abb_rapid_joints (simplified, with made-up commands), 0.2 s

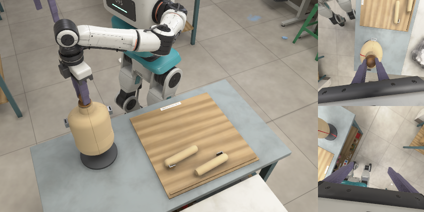R joints 142 31 -113 91 -47 97 -127, 411 -157 429, 0 0 -100, 0 -100 0, 128. L joints 110 35 -88 59 -82 109 -160, 563 292 358, 0 -1 -100, 10 99 -1, 30. Torso joints 379. Base. Camera 865 951 1078, -47 -46 -75, -70 71 0
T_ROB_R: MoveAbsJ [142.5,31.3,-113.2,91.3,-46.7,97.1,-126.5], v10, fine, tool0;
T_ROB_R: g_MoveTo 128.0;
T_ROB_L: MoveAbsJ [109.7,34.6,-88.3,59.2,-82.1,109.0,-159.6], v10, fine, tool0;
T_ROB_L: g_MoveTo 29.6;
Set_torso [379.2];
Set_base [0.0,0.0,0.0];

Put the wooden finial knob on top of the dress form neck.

T_ROB_R: MoveAbsJ [142.4,31.3,-113.2,91.3,-46.8,97.1,-126.6], v10, fine, tool0;
T_ROB_L: MoveAbsJ [109.7,34.4,-88.3,58.9,-82.1,109.0,-159.7], v10, fine, tool0;
T_ROB_L: g_MoveTo 40.6;
